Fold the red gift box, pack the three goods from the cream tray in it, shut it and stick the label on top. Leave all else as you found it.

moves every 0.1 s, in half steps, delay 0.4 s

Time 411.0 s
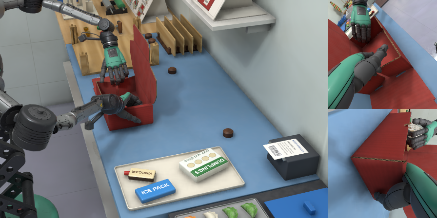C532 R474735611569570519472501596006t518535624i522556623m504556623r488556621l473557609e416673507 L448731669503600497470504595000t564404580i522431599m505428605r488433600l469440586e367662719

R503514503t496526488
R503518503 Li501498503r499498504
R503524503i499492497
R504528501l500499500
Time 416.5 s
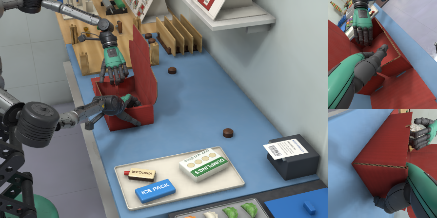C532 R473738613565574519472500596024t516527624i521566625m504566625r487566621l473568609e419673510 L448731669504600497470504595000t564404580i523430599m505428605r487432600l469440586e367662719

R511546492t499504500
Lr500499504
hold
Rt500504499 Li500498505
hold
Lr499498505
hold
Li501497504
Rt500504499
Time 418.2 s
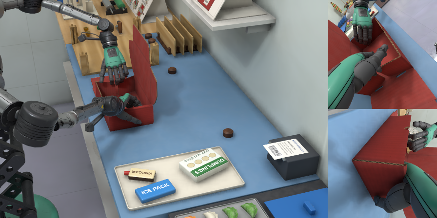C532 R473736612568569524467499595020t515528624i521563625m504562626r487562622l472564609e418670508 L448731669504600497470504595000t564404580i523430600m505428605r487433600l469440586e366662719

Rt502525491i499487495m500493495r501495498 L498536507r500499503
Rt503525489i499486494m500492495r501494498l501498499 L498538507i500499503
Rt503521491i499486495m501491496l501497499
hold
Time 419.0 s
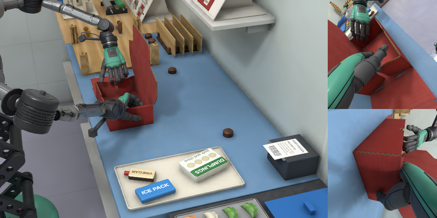C532 R475733610570564532463494593004t516539622i520558624m504558625r488558622l472558609e420661508 L448731669503600497470504595000t564404580i522430600m505428605r488433600l469440586e366662719

R509524494
R509530494 Li501499503
R510534493
R510540493
R510544493 Lr499498504
R510546490
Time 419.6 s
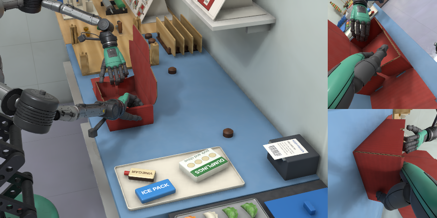C532 R474733610570564532463494593004t515539622i520557625m504557625r488558622l472558609e420661508 L448731669503600497470504595000t564404580i522430600m505428605r487433600l469440586e367662719

R511546489 L498540507
hold
L500540508
hold
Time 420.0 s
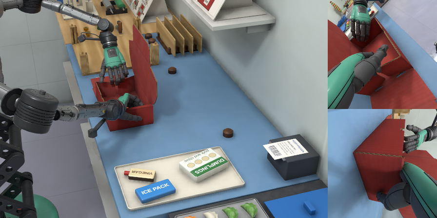C532 R474734611570564533463493593003t514538622i520556624m504557625r488557622l472558609e420662508 L448731669504600498470503595000t564404580i522430600m505428605r487433600l469440586e367662719

hold
Rt503516494i500491497m501494498r500497499l501499500 Lr500498504
Rt501504499i500498500m500499500r500499500l500499500
R511546489t500499500i500501500m500501500r500501500l500501500
Rt500499500i500501500m500501500r500502500l500502500
Rt501498500i500502500m500502500r500502500l501502500 L498540507i501500502
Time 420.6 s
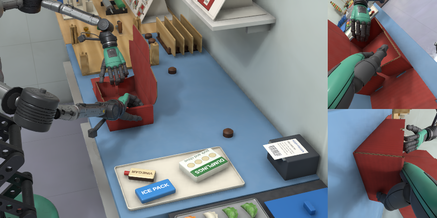C532 R474734611570564533463493593004t514538622i520556624m504557625r488557622l471558609e421661509 L448731669504600497470504595000t564404580i522430600m505428605r487433600l469440586e367662719

Rt501498500i500502500m500503500r500503500l501503500
Rt501494500i500506499m500508499r500508500l500507500
Rt501493501i500506500m500507500r500507499l500507500
Rt501495501l501506500
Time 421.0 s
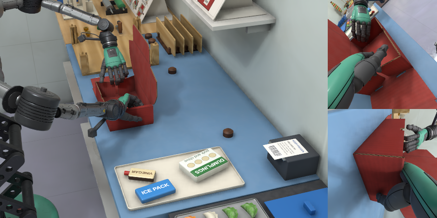C532 R474734611568566532464493593008t513535623i520558625m504558626r487559622l471559610e421660509 L448731669504600497470504595000t564404580i523430600m505428605r488433600l469440586e367662719

Rm500501500 Li501499503r499499504
Ri500501501
R514542489
R516544487r500499500 Lr499499505
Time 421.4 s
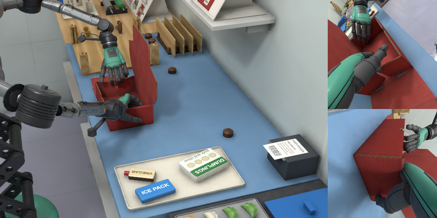C532 R474735611567567531464493593020t514529623i520564625m504566625r487566622l471566610e422659510 L448731669504600497470504595000t564404580i523431599m505428605r488433600l469440586e367662719

hold
hold
R514544486
Li501498503r498498504
hold
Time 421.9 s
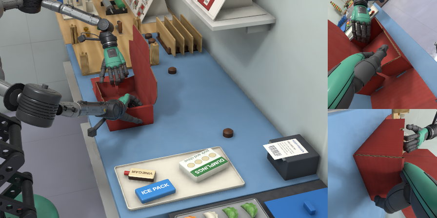C532 R474735611567567531464492593022t515528624i520565626m504566625r487567621l472568610e422658510 L448731669504600497470504595000t564404580i523431599m505428605r488433600l469440586e367662719

hold
hold
R516544487 Li500500503
hold
Lr499499504
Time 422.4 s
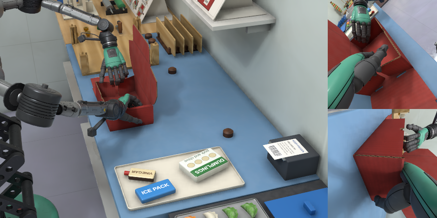C532 R474735611567567531464493593022t515528624i520565626m504566625r487566621l472568610e422658510 L448731669504600497470504595000t564404580i523429600m505428605r487432600l469440586e367662719

R514546489
R514546492
R514544492 Lr500500504
R514544492
R514544492 Li501500502
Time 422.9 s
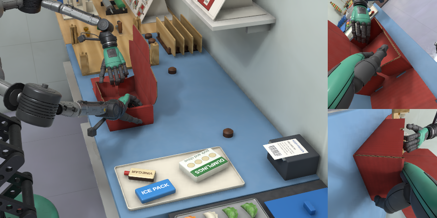C532 R474735611567568531464493593022t515528624i520565626m504566625r487566621l472568610e422658510 L448731669504600497470504595000t564404580i522430600m505428605r487432600l469440586e367662719

hold
hold
R516544490 Lr500498505
R516546490 Li501499503r500497505
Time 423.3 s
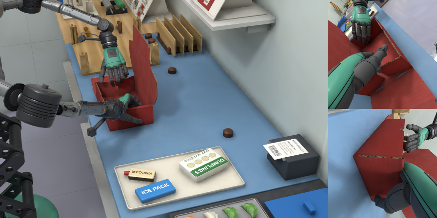C532 R474735611567568531464492593022t515528624i520565626m504566625r487566621l472568610e422659510 L448731669504600497470504595000t564404580i522430600m505428605r487433600l469440586e367662719

hold
R517548489
Lr499497505
R519550488
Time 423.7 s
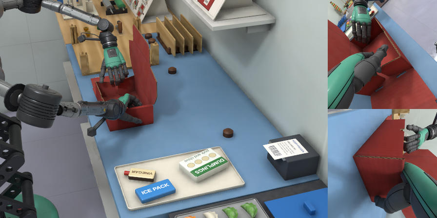C532 R473735611567568531464492593022t515528624i520565626m504566625r487566621l472568610e422659510 L448731669504600498470504595000t564404580i522431599m505428605r488434600l469440586e367662719

hold
Lr499497504
Li501498503
hold
hold
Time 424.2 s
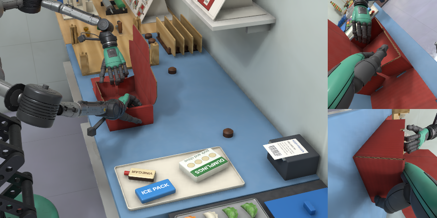C532 R473735611566568531464492593022t515528624i520565626m504566625r487566621l472568610e422659511 L448731669504600498470504595000t564404580i523431599m505428605r488433600l469440586e367662719

hold
Lr499499504
R516538490499498487500
R514518492495500486500
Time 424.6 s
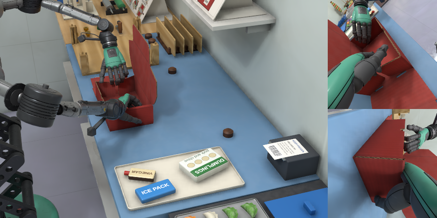C532 R473735611566568531464493593022t515528624i520565626m504566625r487566621l472568610e422659511 L448731669504600497470504595000t564404580i523430600m505428605r487432600l469440586e367662719

R514500492495502486500
R520492489495508486500 Li500499502r499499504
R518494493496510490500 L497538511
R511500497497506494500 Lr499500504
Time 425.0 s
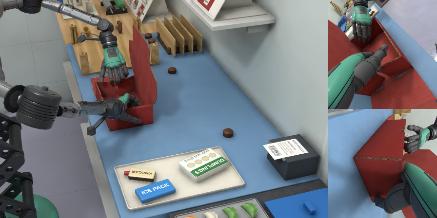C532 R473736612566569530464495593022t515528624i520565626m504566625r487566621l472568610e422660510 L448731669504600497470504595000t564404580i523430600m505428605r487432600l469440586e367662719

R508502500i501498499 Li500500503
hold
hold
Ri500497499
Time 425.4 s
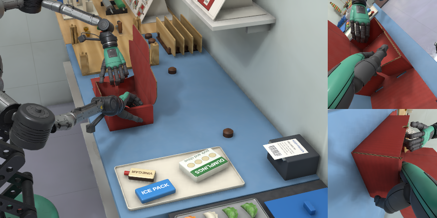C532 R475733610571566524468501595024t515528624i521567626m504566625r487566621l472568610e416671506 L448731669504600497471504596000t564404580i523430599m505428605r487432600l469440586e366662719

Lr500499505
Rm501499500 L498536510i500498503
Ri499496499 L498528510504498510500
L497520508504498513500
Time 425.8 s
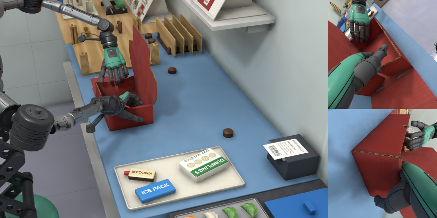C532 R475733610572565523468501595024t515528624i522567626m504566625r487566621l472568610e416672506 L448731669504600497471504596000t564404580i523431599m505428605r487433600l469440586e366662719

L498514507i500498502
L498512507503500511500r499498504
Rm499500500 L500512506i500499500
Li500500499r499498503
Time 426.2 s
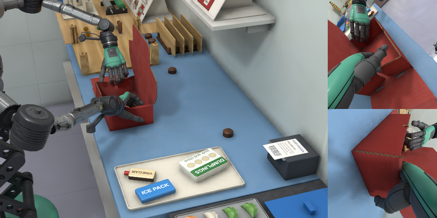C532 R475733610572565523468501595023t515528624i521567625m505566625r487566621l472568610e416672506 L448730669502600497471503595000t564404580i522430601m505428605r488434600l469440586e367662719

Lr499498502
Li500501499
hold
Li500501499r500498501
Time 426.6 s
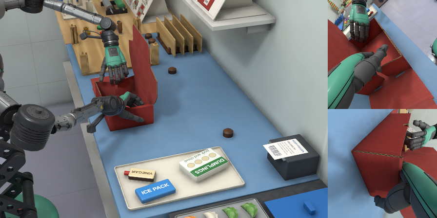C532 R475733610572565523468501595023t515528624i521566625m504566625r487566621l472568610e416672506 L447730669498600497471502596000t564404580i522429602m505428605r487433602l469440586e367662719

hold
Ri500497500
hold
Ri500499500m500498500r500498500l500497500 Lr500500501
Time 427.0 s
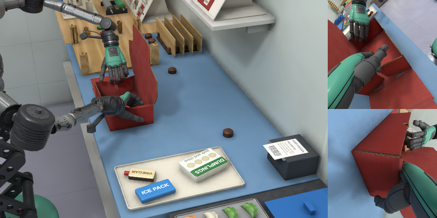C532 R475733610572565523468501595023t515528624i521566625m504566625r487566621l472568610e416672506 L447730669498600498471502596000t564404580i522430600m505428605r487433601l469440586e368662719

R504504499t500503501i500501500m500495500r500495500l500494500 Li501500500
R506506497503498497500
Rt500504500i500501500m501500500r500495500l500494500
R503506497t500505500r501500500l500494500
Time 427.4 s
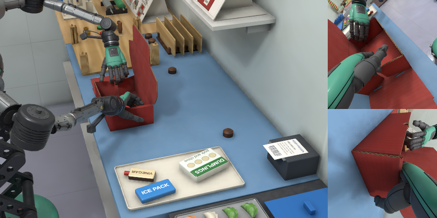C532 R475733610572565523468501595022t515528624i521565625m504566625r487566621l472568610e416672506 L447730669498600498471502596000t564404580i522430599m505428605r487432600l469440586e368662718

Rt500506500r500501500l500494500 Li500499501r499500502
Rl501499499
Rt500505500m499499500l501500499
Rt500505500
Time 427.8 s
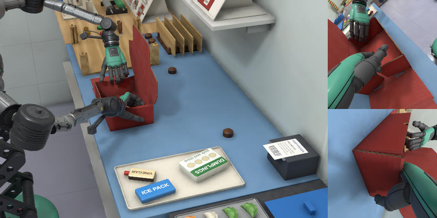C532 R476733610573564525467501594019t515531624i521566625m504564626r487562622l472561610e416672506 L448730669498600498471502596000t564404580i523431599m505428605r488432600l469440586e368662718

Rt500505500 Li499499501
Rr500499500l501501500 Li499499502
Rt501507497i500495499m501496499r500498499
Rt502517492i500489497m501493497r501496499
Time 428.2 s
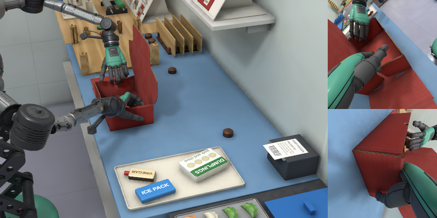C532 R476733610573564525467501594014t515538625i521567626m504565626r487564622l472560609e416672506 L447730669498600498471502596000t564404580i523430599m505428605r487433600l469440586e368662718

R503506497t503526486i499485495m501491496r501495498l500499500
Rl500498499
Rt503524488m500493497l500496499 Li501500501
R500506500l500497499
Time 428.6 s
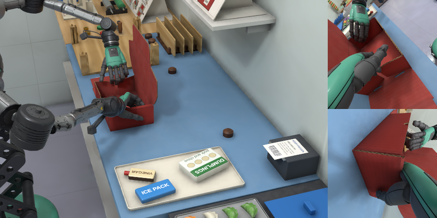C532 R476733610573564525467501594008t515542624i521565625m504564626r487563622l472561609e416672506 L447730669498600498471502596000t564404580i522430600m505428605r487433600l469440586e368662718

R499506501
R497506503i500490497l501498500 Lr500500501
R496506504
hold
hold
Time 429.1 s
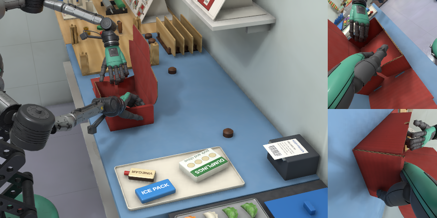C532 R476734610573565524468501595004t515543623i520562624m504562625r488562621l472561609e416672506 L447730669498600498471502596000t564404580i523430600m505428605r487433600l469440586e368662718

R496508501
R496512501
R496518504
R496524504501498501500 Li500499500
R496528501m500495498
R496532501t504526487i500489496m500494498r500498499l501500500 Lr500499502
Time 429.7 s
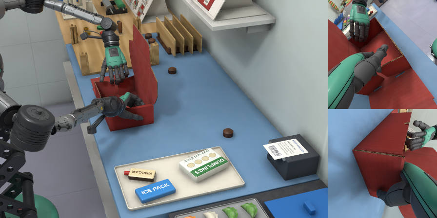C532 R476734610573564524468501595004t515543623i521562624m504562625r488562621l472561609e415672506 L448730669498600498471502596000t564404580i523430600m505428605r488433600l469440586e368662718

R496536501 Li500500501
hold
Rr500498500
R499534501
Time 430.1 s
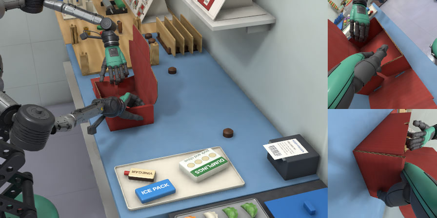C532 R476734610572565525468500595004t514542623i521561624m504561624r488561621l472561609e416672506 L447730669498600498470501596000t564404580i523430599m505428605r487433600l469440586e368662718

Li500500501
Rt506524489i500492497 Lr499498502
R499536501t505520492i500494498m501496499
R499538501t505516494i500496499m501497499
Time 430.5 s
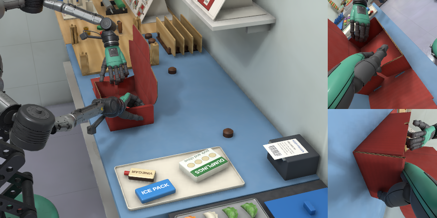C532 R475734610571566524468500595004t512542623i521560624m504561624r487561621l472561609e416672506 L447730669498600498470501595000t564404580i523430599m505428605r488433600l469440586e368662718

R499540501t505514495i500497499m500498499r500499500
R500540500t505513495i500498499m500499499
Rt505512496i500499500 Lr500500501
Rt506512496
R501538499t506511497 Li501499501
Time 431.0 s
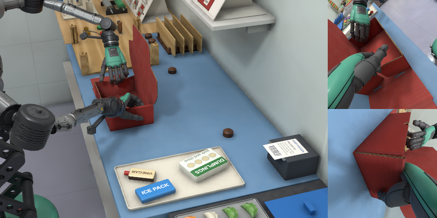C532 R475735610571566524468499595005t511541624i521560624m504561625r487561621l472561609e416672506 L447730669498600498470501595000t564404580i522431599m505428605r487432600l469440586e368662718

Ri500499500
Rt506511497 Lr500500501
Rt506511497i500500499
Rt505509498i500500499m500500501 Li500500502
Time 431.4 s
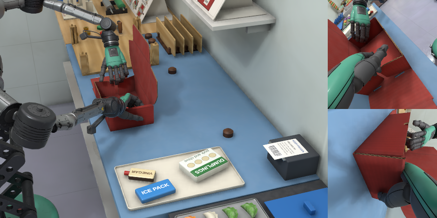C532 R475735611570567524468499595006t510540624i521560624m504561624r487561621l472561609e417671507 L447730669498600498470501595000t564404580i522431599m505428605r487432600l469440586e368662718

Rt502503499i500500501m500500501
Rt500500499i500500501m500501500r500501500
Rt500500499i500501500r500502500l500502500
Rt501500500i500502500m500502500r500503500l500503500
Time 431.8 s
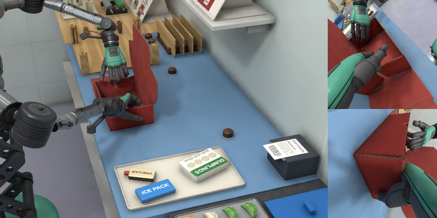C532 R475735611569568524468499595007t510539624i521560624m504560624r487560621l472561609e417671507 L447730669498600498470501595000t564404580i523430599m505428605r487433600l469440586e368662718

Rt501499500i500503500m500503500r500503500l500504500 Lr500499500
Rt502496500i500506500m500506500r500505500l500506500 Li501499501
Rt504492499i500505500m500504500r500503500l500505500
Rt506492500i500503501m500502501 Lr500500501
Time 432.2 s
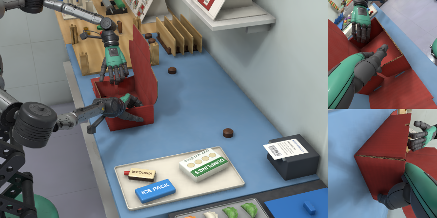C532 R474736611569568524467499595011t509535624i521561624m504561624r487562621l472562609e417671507 L447730669498600498470502595000t564404580i523431600m505428605r487433600l469440586e368662718

Rt504495500i500499501m500499501 Li500499501
Rt502499501m500499501
R509532492i500499500
R509536492t500501500
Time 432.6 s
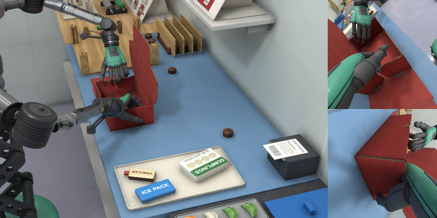C532 R474736611569568524467499594022t512530624i521567624m504566624r487566621l472568609e417671507 L447730670497600498470502595000t564404580i523430600m505428605r488432599l469440586e368662718

R507538490 Lr500500502
hold
R510540490
hold
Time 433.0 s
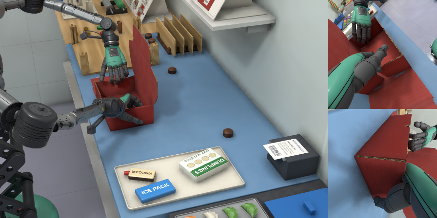C532 R474736611569568525467499594024t515527625i521565625m504566625r487566621l472568609e417671507 L447730670497600498470501595000t564404580i523430600m505428605r488433599l469440586e368662718

Lr499499502
hold
hold
hold
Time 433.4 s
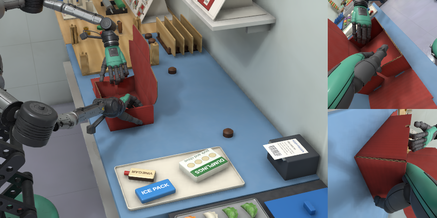C532 R474737612568569524467499595023t515528624i521566625m504566625r487566621l472568609e417671508 L447730670498600498470501595000t564404580i523430600m505428605r488434600l469440586e368662718

hold
Lr500498501
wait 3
R509518489t500503500i500497500m500496500r500497500l500496500 L500478514504498504500
R509500489t500505500i500495500m500495500r500496500l500495500 L495444527506498509500i500500501
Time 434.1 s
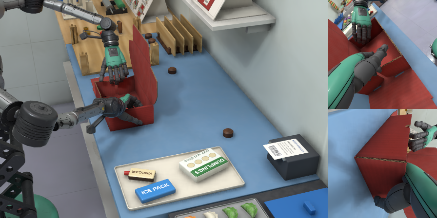C532 R474737612568569524467499595023t515528624i521566625m504566625r487566621l472568609e418671508 L447730670498600498470502595000t564404580i523430600m505428605r487433600l469440586e368662718

R509496492m500494500r500496500l500494500 L495424527i500500499r500501500e489462511
R507498493t500504500i500495500m500494500r500496500l500494500 L497430517i500501499r500501499e490466507
R510502487t500504500i500495500m500494500r500496500l500494500 L509458494e507482496
R517502478t500504500i500495500m500494500r500496500l500494500 L522486473e524494485
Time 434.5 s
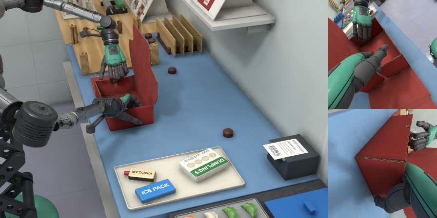C532 R474736611568569523467500595020t515529624i521564625m504564626r487565621l472567609e417671507 L447727672496600499469500595000t564404580i523430601m505428605r487432601l469440586e367661719

R524504471t500504500i500495500m500499499r500496500l500494500 L527500468
R529504469t500499500i500495500r500496500l501495500 L529500472
R527504468t500501500i500498500m500498499r500495500l501495500e508464500 L523500475
R526502469t501513495i499494497m500494498r500493500l501498499 L519500476
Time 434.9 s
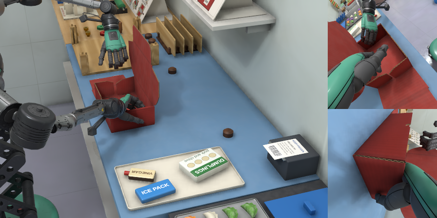C532 R476735609571566525467500594009t515534624i521558625m504557626r487560621l472559610e416671506 L447715673494600500470498595000t564404580i523430600m505428605r487433600l469440586e366655720

R522502473t503526490i499490495m500492497l500498499 L514500480
R513502485t503532486i499487494m500492497r501496499l500498499 L509500489
Rr501495498
Rt503529487i499486494l501499500 L500502500
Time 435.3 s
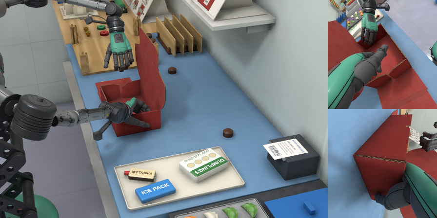C532 R482735603572565525467500594008t515533625i521555626m504556625r487555621l472553610e417664505 L453714667494600500470498595000t564404580i523430600m505428605r487433600l469440586e372655716

Rm501492496
Rt502529487l501499500
Rl500499500
Lt503503502i499499503m500501500
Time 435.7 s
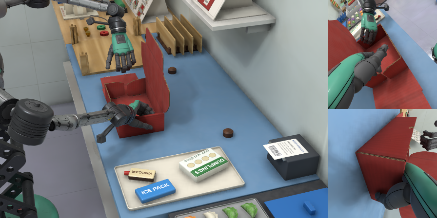C532 R484735600572565525467500594004t516536624i521555625m503554625r487553622l472552609e416666504 L455714665494600500469498595000t564404580i523430600m505428605r487433600l469440586e375655714

Lt512525517i498492516m500507496r500504498l500501499
Lt504557535i495478524m500516491r501512492l501505496
Lt474583542i494472520m501525476r502523478l505516488
Lt447583528i495477508m502520477r502522473l508518480
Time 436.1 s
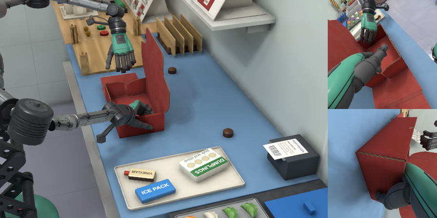C532 R484735600572565525467501594004t516536624i520555625m504554625r487552622l472551609e416666504 L454714665494600500469498595000t564404580i523430600m505428605r487433600l469440586e375655714

Lt448556511r502514478l509516481
Lt470526500i499493499m500502493l506506486
Lt489512497m500502495r501501494l503501494
Lt494505498r500501496l501499496
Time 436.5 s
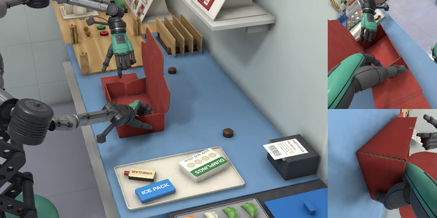C532 R484735600572565525467501594004t516536624i520555625m504554625r487552622l472551609e416666504 L454714665494600500469498595028t561469620i517404625m505449589r488450586l471451579e375655714

hold
Lm500501499
Rt501528487r501495498l499499500 Lt499501500
Ll500501500
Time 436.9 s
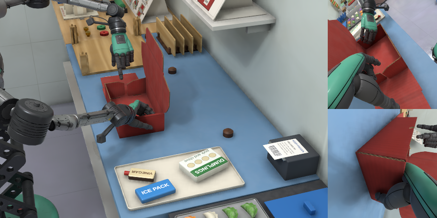C532 R484735600572565525467501594004t516536624i520555625m504554625r487552622l472551609e416666504 L454714665494600500469498595070t519510624i516394624m506455576r490459568l479461561e375655714

hold
hold
R503492494502500493500t500518494i500492497m501495498r501497499 L498502507t500496502i499510502
R507484490502500490500t500503499i500499499m500499499r500499500 L496506515499500499500t500490502i500515502
R502476493499502504500t500499500i500501500m500501500r500501500l500501500e501476496 L493510524497500497500t500488501i500516497
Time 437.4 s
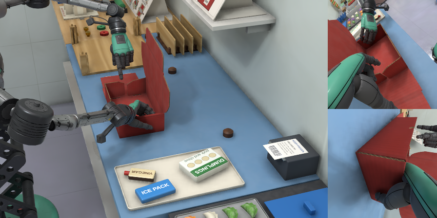C532 R484735600572565525467501594004t515536624i520555625m504554625r487552622l471551609e416666504 L454714665494600500469498595072t515513623i516394624m506456574r490460566l479461560e375655714

R492470500495504521500t500499500i500502500m500502500r500502500l500502500e508460500 L493512530494498497500t500488500i500512492
R492458500493504530500t500500499i500503500m500503500r500503500l500502500 L494514531493498496500i500511485
R490450498490502532500t500500499i500503500m500503500r500503500l500502500 L495516530494498494500i501511486
R490432498491502531500t500495499i500507500m500509500r500510500l500508500 L497516528493498493500t500499497i501510490
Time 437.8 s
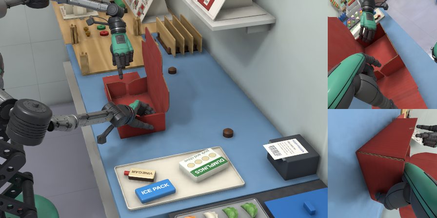C532 R485734598574563525467502594005t515535624i520555625m504554625r487552622l471551609e415666503 L454715667494600500470499595065t515509624i515403625m506456574r490460566l479461560e374656715

R487426498491504531500t500491499i501510500m500512500r501509499l501519499 L494518528492498494500t500495494i501503496
R489442503491504531500t500493500l500514499 L493518530493498496500t500489486i500502499e481508510
R490462510491504528500t500497500r500507500l500508500 L493516530494498494500t500489484i500502500e481504510
R493472513493504527500t500500501i501502501l500503500 L493516530496498496500t500490487
